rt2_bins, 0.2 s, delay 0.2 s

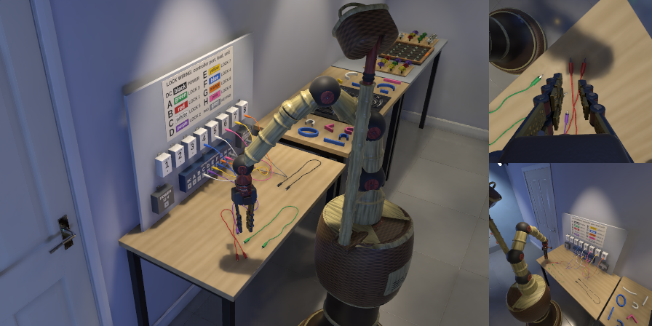R 319 389 152, -9 4 -99, 38 92 0, 26. Base. Camera -832 1452 1453, 62 -57 -54, -67 -74 1

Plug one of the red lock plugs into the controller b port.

0 129 129 99 128 128 128 206 128 128 128
